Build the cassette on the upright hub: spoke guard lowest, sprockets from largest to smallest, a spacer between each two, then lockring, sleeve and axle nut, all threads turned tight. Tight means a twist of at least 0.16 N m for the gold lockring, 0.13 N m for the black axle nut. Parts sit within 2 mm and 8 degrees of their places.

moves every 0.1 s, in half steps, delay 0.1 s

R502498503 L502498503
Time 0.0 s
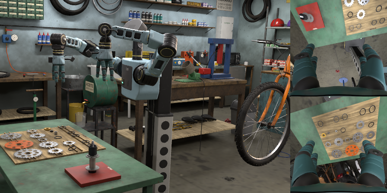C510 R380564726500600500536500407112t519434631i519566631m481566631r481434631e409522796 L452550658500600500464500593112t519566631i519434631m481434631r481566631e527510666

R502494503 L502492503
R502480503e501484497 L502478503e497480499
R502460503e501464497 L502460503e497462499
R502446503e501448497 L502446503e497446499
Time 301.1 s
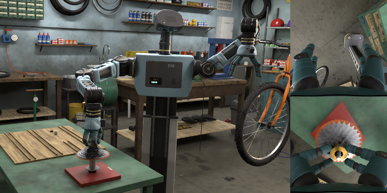C510 R448617594500600500489500599026t518479609i519521609m481521609r481478609e428555668 L617538647500600500400500503112t519566631i519434631m481434631r481566631e639499719

R499498503500358500500
R499498503500358500500
R499500503499358498500
R499500503499358498500
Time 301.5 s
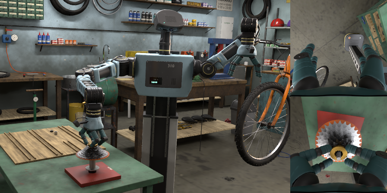C510 R448617594500600500420499560026t518479609i519521609m481521609r481478609e428554668 L617538647500600500400500503112t519566631i519434631m481434631r481566631e639499719

R501500502499358498500
R501498502500358500500
R501498502500360500500
R499498503500360500500
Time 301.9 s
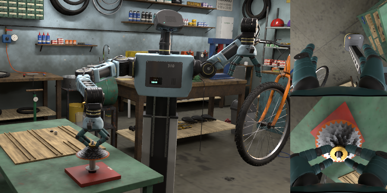C510 R448617594500600500402500482026t518479609i519521609m481521609r481478609e428554668 L616538647500600500400500503112t519566631i519434631m481434631r481566631e639499719

R499498503500358500500
R498498501500358500500
R498498501500366500500
R499500503500404500500
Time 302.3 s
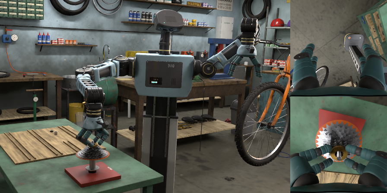C510 R448617594500600500446500416026t518479609i519521609m481521609r481478609e427553668 L616538647500600500400500503112t519566631i519434631m481434631r481566631e639499719

R499500503500448500500
hold
Rt500505500i500495500m500495500r500505500
hold
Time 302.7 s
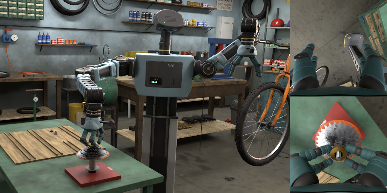C510 R448617594499600500475500403026t518479609i519521609m481521609r481479609e427553668 L617538647500600500400500503112t519566631i519434631m481434631r481566631e639499719

Rt500505500i500495500r500505500
Rt500501500i500495500m500495500r500505500
Rt500499500i500495500m500501500r500505500
Ri500498500m500501500r500501500
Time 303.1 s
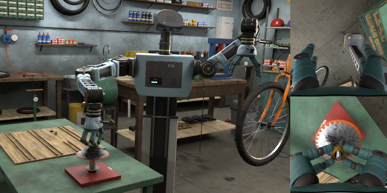C510 R448617594499600500475500403016t519483609i519516609m481517609r481483610e427553668 L617538647500600500400500503112t519566631i519434631m481434631r481566631e639499719

Rt500502499i500498498m500497498r500503497
Rt500504498i500495496m500494497r500506496
Rt500505497i500493495m500493496r500508495
hold
R499500503500506500500
R499500503499544498500
R499500503499590498500e501496497
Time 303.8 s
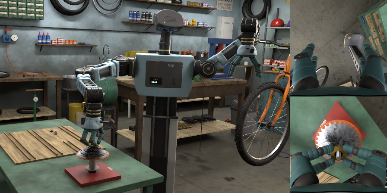C510 R448617594499600500473500404015t519484608i519516609m481517609r481483610e427553668 L617538647500600500400500503112t519566631i519434631m481434631r481566631e639499719

R499500503500624500500t500503499i500496498m500495498r500506497
R499500503500638500500i500495496m500495497r500506496
R499500503500640500500t500504498i500494496m500494497r500507496
R499500503500642500500m500493496r500508495
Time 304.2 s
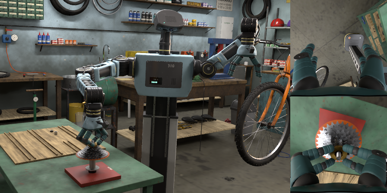C510 R448617594500600500419500442015t519484609i519516609m481517609r481483610e427553668 L617538647500600500400500503112t519566631i519434631m481434631r481566631e639499719

R499500503500642500500i500493496
R499500503500642500500
R499500503498642501500
R501500502498642501500
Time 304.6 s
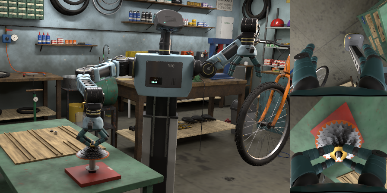C510 R448617594500600500402500520015t519484609i519516609m481517609r481483610e427553668 L617538647500600500400500503112t519566631i519434631m481434631r481566631e639499719

R501500502498642501500
R501500502500642500500
R501500502500642500500
R501500502500642500500
